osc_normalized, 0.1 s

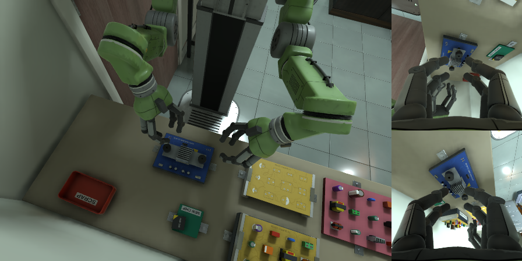R 495 -49 134, 19 38 -91, -89 45 0, 29, tips 18 -22 147, 18 22 146, -18 22 146, -18 -22 146. L 493 127 139, 14 -53 -84, 97 26 0, 30, tips 18 23 147, 18 -23 147, -18 -23 147, -18 23 147. Base. Camera 706 68 658, -41 -8 -91, -30 95 5

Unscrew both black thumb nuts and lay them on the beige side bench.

[0.032, 0.005, -0.048, 0.032, -0.015, -0.096, 0.54, 0.000, 0.000, 0.000, 0.000, 0.000, 0.000, 0.000, 0.000, 0.000, 0.000, 0.000, 0.000, 0.028, -0.078, -0.056, 0.000, 0.001, -0.068, 0.53, 0.000, 0.000, 0.000, 0.000, 0.000, 0.000, 0.000, 0.000, 0.000, 0.000, 0.000, 0.000, 0.000, 0.000, 0.000]
